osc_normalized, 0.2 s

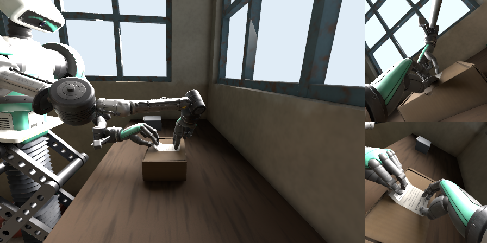R 570 -30 91, -23 3 -97, 3 100 2, 25, tips 15 26 124, 23 67 125, 6 66 124, -10 40 66, -21 39 60. L 486 -27 94, 82 -2 -57, -57 2 -82, 0, tips 16 -40 124, 24 -51 125, 6 -52 125, -10 -43 56, -22 -42 51. Base. Camera 555 -697 360, 6 97 -25, 100 -5 2

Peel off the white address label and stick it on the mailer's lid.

[-0.001, 0.002, -0.004, 0.000, 0.000, 0.000, 0.47, 0.000, 0.000, 0.000, 0.000, 0.000, 0.000, 0.000, 0.007, 0.006, 0.000, 0.000, 0.000, 0.000, 0.000, 0.000, 0.000, 0.000, 0.000, 0.000, 0.000, 0.000, 1.00, 0.000, 0.000, 0.000, 0.000, 0.000, 0.000, 0.000, 0.000, 0.000, 0.000, 0.000, 0.000, 0.000, 0.000, 0.000, 0.000, 0.000, 0.000]
